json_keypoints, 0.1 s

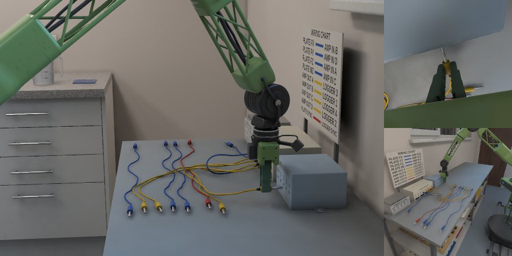R 856 -202 31, 0 0 -100, -56 -83 0, 12. Base. Camera -197 -1272 538, 59 77 -22, 79 -61 -1
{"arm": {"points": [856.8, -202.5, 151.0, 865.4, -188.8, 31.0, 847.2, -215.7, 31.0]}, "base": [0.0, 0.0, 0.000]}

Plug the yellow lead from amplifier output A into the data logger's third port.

{"arm": {"points": [866.2, -209.2, 151.1, 871.3, -200.6, 31.1, 860.1, -217.2, 31.1]}, "base": [-0.1, 0.0, 0.000]}
